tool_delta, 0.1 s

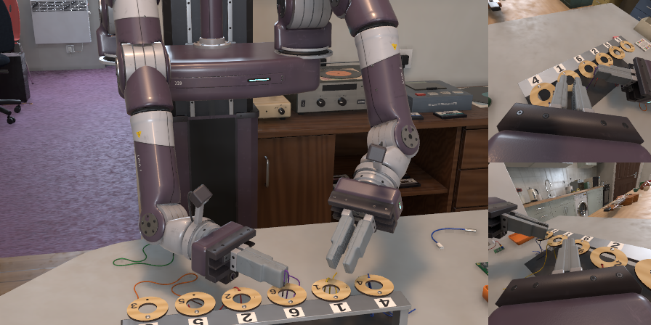R 44 433 706, 79 6 -61, -61 0 -79, 0. L 136 414 716, -45 55 -71, -85 0 53, 14. Base. Camera 1303, 0 35 94, 100 0 0

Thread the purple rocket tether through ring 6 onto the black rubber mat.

R501500500500500500514 L500500500 B500500500
